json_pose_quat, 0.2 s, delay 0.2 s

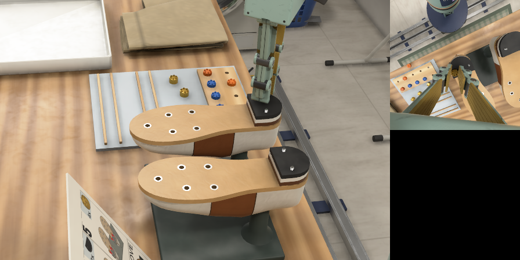R 478 -125 1077, 1 0 -100, 55 84 0, 20. Base. Camera 818 810 1737, -17 -77 -62, -98 18 5
{"arm": {"position": [0.478, -0.125, 1.077], "rotation": [0.003, 0.285, 0.958, 0.000], "gripper": 0.020}, "base": [0.000, 0.000, 0.000]}

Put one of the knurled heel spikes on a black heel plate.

{"arm": {"position": [0.480, -0.122, 1.077], "rotation": [0.000, 0.546, 0.838, 0.003], "gripper": 0.009}}
